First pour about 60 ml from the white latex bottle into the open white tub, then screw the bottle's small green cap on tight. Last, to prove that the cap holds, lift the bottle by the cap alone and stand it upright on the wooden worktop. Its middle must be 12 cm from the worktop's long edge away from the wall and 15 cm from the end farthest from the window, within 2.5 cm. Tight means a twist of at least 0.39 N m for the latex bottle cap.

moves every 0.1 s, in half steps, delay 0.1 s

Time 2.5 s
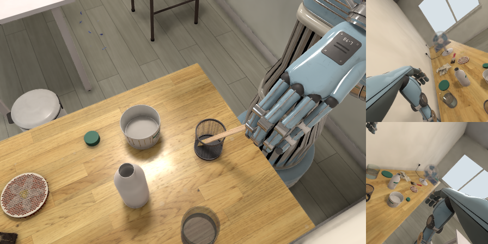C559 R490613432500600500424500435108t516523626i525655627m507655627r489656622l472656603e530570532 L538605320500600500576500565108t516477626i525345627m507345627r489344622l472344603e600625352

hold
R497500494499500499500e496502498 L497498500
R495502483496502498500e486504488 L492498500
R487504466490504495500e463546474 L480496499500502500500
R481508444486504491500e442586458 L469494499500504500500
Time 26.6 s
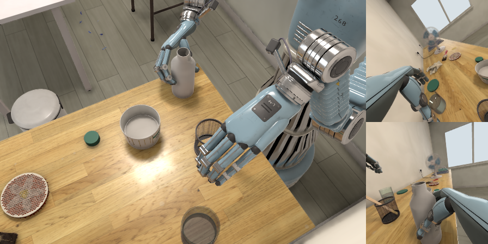C559 R498681405544564437420497440071t516546629i525633628m506634627r489631622l472634606e539678521 L521638320500600500580500559108t516477626i525345627m507345627r489344622l472344603e590655348

Rt500497499i500504500m500504500r500505500l500504500 L501494537505498506500
Rt500487499i500512500m500517500r500517500l500512500 L502490550510498507500
Rt500484498i500515499m500516500l500515500 L500488562512498510500e490504512
R494496508t500484498i500512499m500510499r500511500 L500486568512498510500e510492485
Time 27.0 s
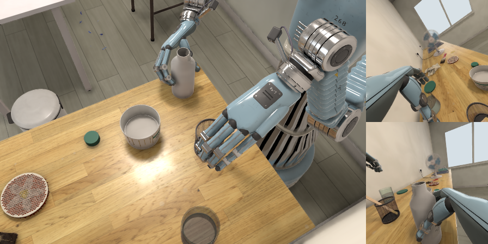C559 R498681405544564437420497440084t516540629i525640629m506642628r489639623l472641607e539678521 L521637329495600506580501560108t516477626i525345627m507345627r489344622l472344603e588657351

R487490518t500493498i500505499r500506500l500505499 L502488569514498509500e524482467
R475482532r500504500 L502490569515498510500e519482474
R462478541503498500500 L499492569517498512500e509490486
R445472532507492499500 L494498571517498512500e499500501
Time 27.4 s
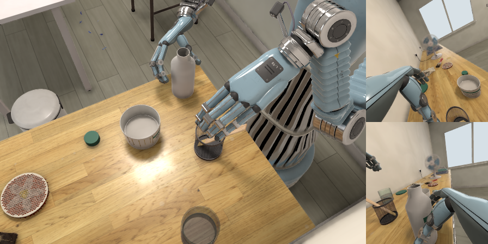C559 R495679409544564437420497440108t516527628i525651627m506652627r488651623l472653606e539675524 L520634345486598515578502562108t516477626i525345627m507345627r489344622l472344603e592655347

R433466513510486499500 L490504569518496513500e492512512
R423460484516480499500 L486512565518496516500e498518513
R419458463520476498500 L485518563518498516500e507518505
R415456453521474499500 L484524562519498515500e511516500
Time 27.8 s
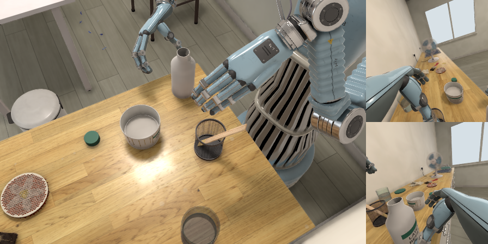C559 R481672412551568448427503432108t517527627i525651627m506652627r488652622l472652606e526663521 L517635361475593526576503565108t516477626i525345627m507345627r489344622l472344603e591657349

R414458449523474501500m500499500 L482528563521498516500e511518503
R420460449523476501500 L483526562519498515500e505528514
R425462452521478499500 L485526557519498515500e497536530
R437470455518482502500 L487526550518498513500
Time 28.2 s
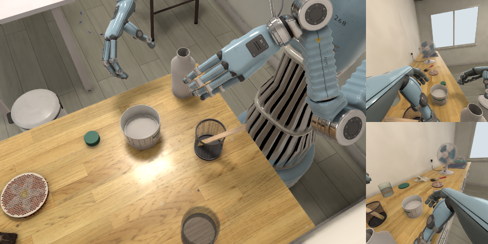C559 R465664404560573469441515421107t517527627i525651627m506651627r488652622l472652606e506649495 L514640374464586537575503567108t516477626i525345627m507345627r489344622l472344603e593662350

R449482457514486506500 L490526539514498512500
R455488460514490509500 L493526534512498510500
R461498455514494515500 L496536531514498512500
R464510443513500523500 L497548530515498513500
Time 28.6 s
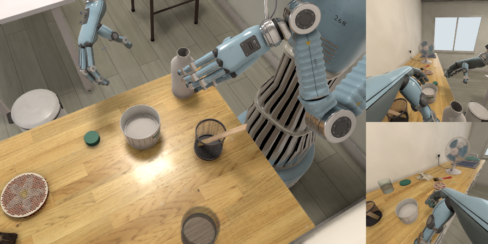C559 R450658394562577488453525415107t516527627i525651627m506651627r488652622l472652606e500632467 L510646386454576547573502569108t516477626i525345627m507345627r489344622l472344603e594671357

R467524438513506532500 L502558523515496513500
R473534435511510536500 L506562516515496513500
R478538435509512536500 L507558510512498510500e559552519
R480540434507510537500 L507548507510498507500e550538513
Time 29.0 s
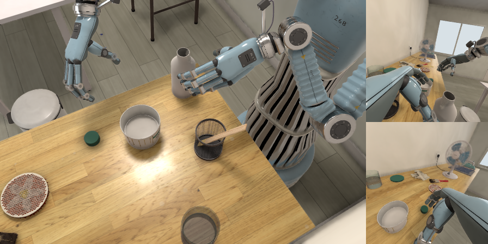C559 R442662382545589494447522418107t516527627i525651627m506651627r488652622l472652606e502627454 L510658391446565553571501571108t516477626i525345627m507345627r489344622l472344603e604685364

R480540434506510538500 L506534503508500506500
R480540434506512538500 L504522502506500503500
R484538439506510536500 L501512501
R487532444504508531500
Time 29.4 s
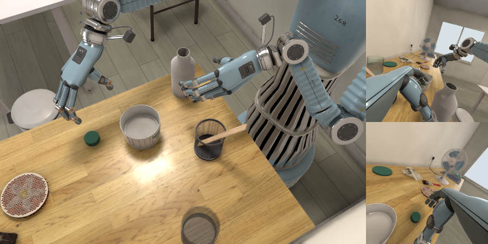C559 R437669370522597497437512423107t516527627i525651627m506651627r488652622l472652606e504633449 L510665392443559557570500571108t516477626i525345627m507345627r489344622l472344603e612691366

R489526456503506524500
R494520470502504514500 L501500501501500501500
R499512484500502508500
hold
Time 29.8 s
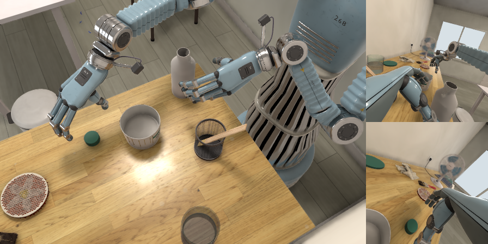C559 R433675359502600500431502427107t516527627i525651627m506651627r488652622l472652606e507635442 L510666392442559557570500571108t516477626i525345627m507345627r489344622l472344603e613691367

R501502499 L500498500
hold
hold
hold
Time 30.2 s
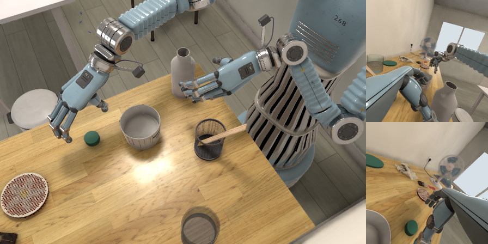C559 R433676358500600500431500428107t516527627i525651627m506651627r488652622l472652606e507636442 L510666392442558557570500571108t516477626i525345627m507345627r489344622l472344603e613691367

hold
R500514500t500504501i500492500m500491500r500492500l500496500 L494510508t500495500i500505500m500505500r500505500l500503502
R501530499500502500500t499507502i500488500m500488500r500488500l500489500 L482524519
R500550500t500510500i500488500m500488500r500488500l500489499 L469542531t500495500i500504500m500505500r500504500l500502502e493502510
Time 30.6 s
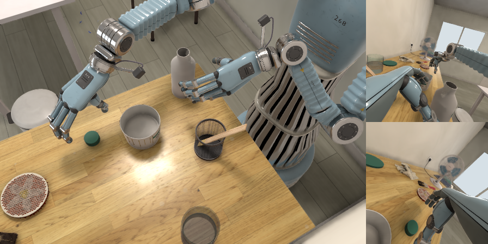C559 R433676358500600500431500427107t516527627i525651627m506651627r488652622l472652606e507636442 L510666392442558557570500571108t516477626i525345627m507345627r489344622l472344603e613692367

R499564499500502500500t500513500i500488500m500488500r500488500l500491498 L459552541t500496501i500503501r500502500e486494499
R500564497i500488500m500488500r500488500l500490499 L460552539t500499500i500501500m500501500e480488494
R501552499i500495500m500495500r500495500l500495500 L467544536e482490498
R501534501t500505498i500496500m500496500r500496500l500496500 L478528523e487492501
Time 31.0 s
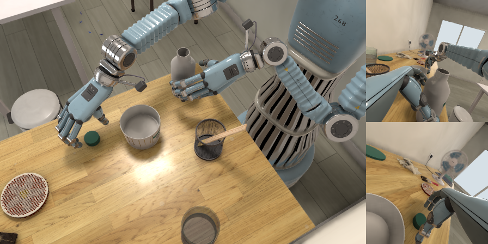C559 R432690358500600500430500429075t516540629i525632627m506631627r489632622l473635606e509642440 L501678401442559557570500571103t516470627i525351628m506351627r489350622l472347606e610691368

R501518501t500507500l500498500 L488514514e490492498
Rt500501500i500497500
Rt500507501i500493500m500496500r500499500 L500502500
R500498500t500502500i500498500m500499500
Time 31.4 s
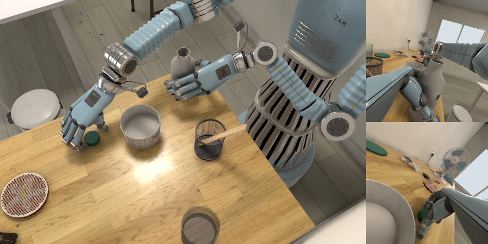C559 R433695358500600500430500429064t516547628i525628627m506628627r489629622l473631606e510644439 L498682404442558557570500571104t516471626i525351627m506351627r489350622l472347606e608690368

Rt500508500i500496500m500497500
Rt500501499i500503500m500502500
Rt500504499i500494500m500494500r500494500l500494500 Lt500498501i500506500m500506500r500506500l500503501
Rt500511499i500488500m500488500r500488500l500488500 Lt500493503i500512500m500512500r500512500l500512500
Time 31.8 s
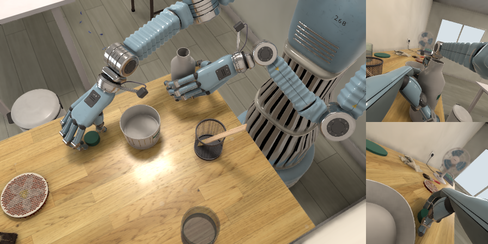C559 R432695358500600500430500429056t516552628i525623627m506625627r489628622l473631606e511643438 L498682404442558557570500571104t516471626i525351627m506351627r489350622l472347606e608690368

Rt500512499r500488500l500488500 Lt500489501i500512500m500512500r500512500
Rt500506499i500495500m500495500r500495500l500495500 Lt500488500i500512500m500512500r500512500l500509498
Rt500502500m500499500r500494500l500494500 Li500512500m500512500r500512500l500511499
Rt500510500i499493499m500497500 Li500510500m500501500r500505500l500511500
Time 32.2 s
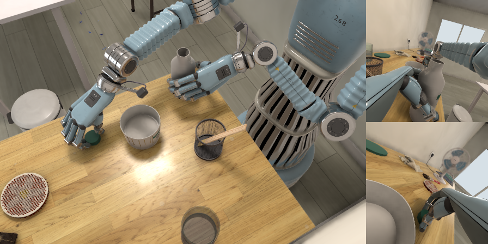C559 R433695358500600500430500429038t516561627i525615628m506616627r489616622l473619606e511643438 L498682404442558557570500571083t516463629i525364627m506363627r489363622l472360607e608690368

Rt501517498i499487498m500494499 Lt500506499i500499500m500501500r500505500l500505500
Rt501519497i499486497m500492498 Lt500498501i500504500m500504500r500501500l500502500
Rt501518497i499485497m500491498r500498500l500499500 Lt500489502i499510500m500507500r500502500
Rt501520496i498481497m500487498r500494500l500495500 Lt500481502i499514500m500508500r500502500
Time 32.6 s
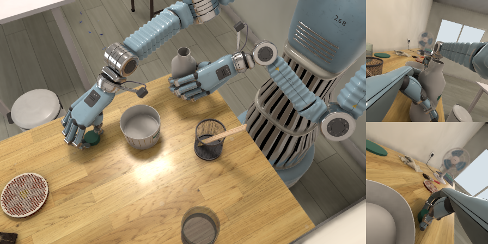C559 R432695358500600500430500429036t516564627i525615628m506617627r489612622l472614606e511643438 L498682404442558557570500571079t516464628i525370627m506367627r489370622l472370606e608690368

Rt502521496 Lr500503500
Li499514500m500508500l500501500
Lt501486500r500504500
hold
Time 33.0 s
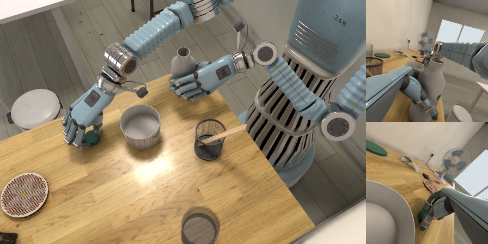C559 R432695358500600500430500429035t515564627i526615628m506617628r489606622l472609606e511643438 L498682404442558557570500571071t516458629i525372627m506369627r489371622l473371606e608690368

hold
hold
hold
R500502500
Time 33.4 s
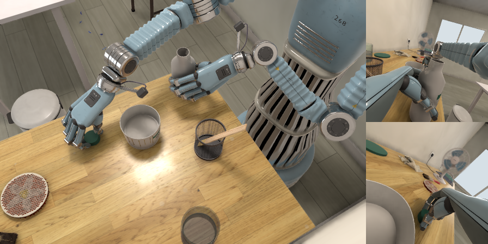C559 R432695358500600500430500429035t515564627i526615628m506617628r489606622l472609606e511643438 L498682404442558557570500571073t516459629i525372628m506369628r489371622l473372606e608690368

hold
hold
R501492501
R501478504
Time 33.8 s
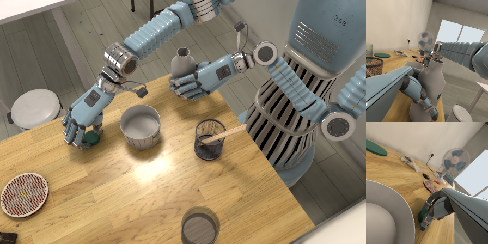C559 R432695358500600500430500429035t515564627i526615628m506617628r489606622l472609606e511643438 L498682404442558557570500571073t516459629i525372628m506369628r489371622l473372606e608690368

R503454506
R507434507500498500500
R516422515500492500500
R525420524500486500500
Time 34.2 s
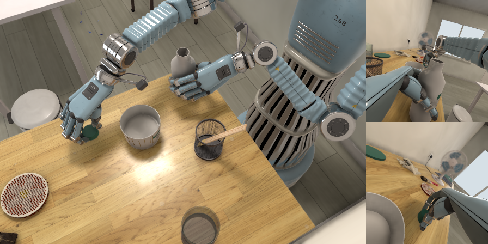C559 R433688359500600500430500428035t515564627i526615628m506617628r489606622l472609606e508641443 L498682404442558557570500571073t516459629i525372628m506369628r489371622l473372606e608690368

R537426534500476500500t504521496i498481496m500487497e473482568
R548432540500470497500e477482573
R555436545500466497500e484486572
R558436545500464500500e488484566
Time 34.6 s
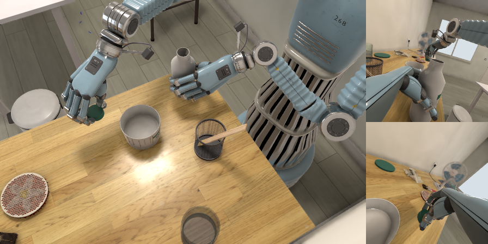C559 R441670366500600500443500418035t517564627i526615628m506616628r489606622l472609606e502638458 L498682404442558557570500571073t516459629i525372628m506369628r489371622l473372606e608690368

R558438545501464499500
R558438545500464497500
R558440545500464497500
R558444545500464497500
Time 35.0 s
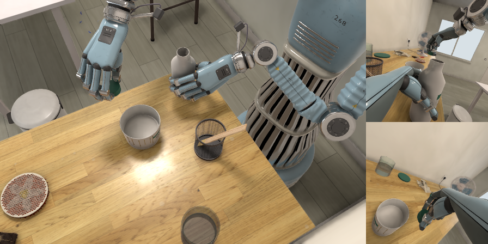C559 R453656376499600500467499406035t517564627i526615628m506616628r489606622l472609606e500635472 L498682404442558557570500571073t516459629i525372628m506369628r489371622l473372606e608690368

R561456545500462497500
R562468543500462497500
R562482541501464499500
R564492539501464499500
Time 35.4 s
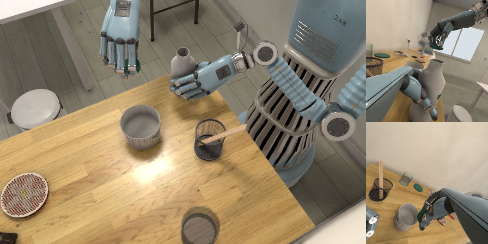C559 R467646386499600500494500400035t517564627i526615628m506616628r489606622l472609606e501633480 L498682404442558557570500571073t516459629i525372628m506369628r489371622l473372606e608690368

R565496541500464497500
R566498539500464497500
R566498539500464497500
R565498538500464497500
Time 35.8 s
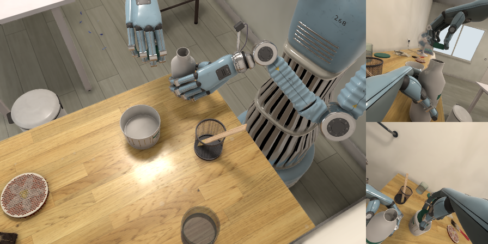C559 R479645394499600500518500402035t517564627i526615628m506616628r489606622l472609606e502635487 L498682404442558557570500571073t516459629i525372628m506369628r489371622l473372606e608690368

R559502535501466499500e505504520
R551506532501470499500
R539510524500478497500
R526514514500486497500
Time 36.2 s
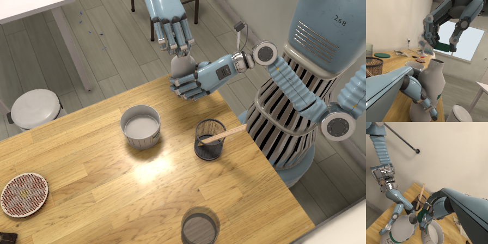C559 R494645403499600500545501410035t517564627i526615628m506616628r489606622l472609606e503636492 L498682404442558557570500571073t516459629i525372628m506369628r489371622l473372606e608690368

R514514506500492500500
R504510502
R501506499
hold
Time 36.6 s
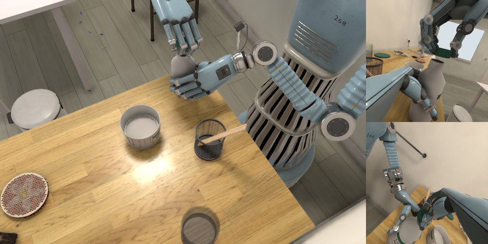C559 R498648405499600500551500414035t517564627i526615628m506616628r489606622l472609606e503638493 L498682404442558557570500571073t516459629i525372628m506369628r489371622l473372606e608690368

hold
R500498500
hold
hold
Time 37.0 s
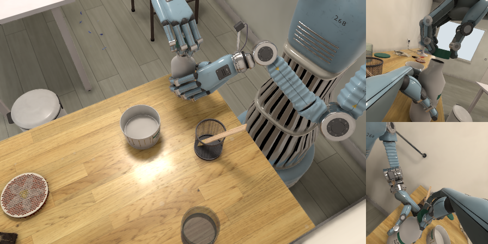C559 R498649405500600500551500414035t517564627i526615628m506616628r489606622l472609606e503638493 L498682404442558557570500571073t516459629i525372628m506369628r489371622l473372606e608690368

hold
R500500500
R500504497
R500506497
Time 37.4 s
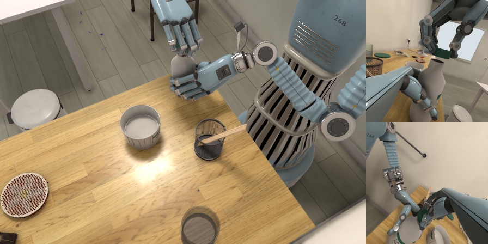C559 R498649405500600500551500414035t517564627i526615628m506616628r489606622l472609606e503638493 L498682404442558557570500571073t516459629i525372628m506369628r489371622l473372606e608690368

R500508497
R500508497
R501510499
R500510500
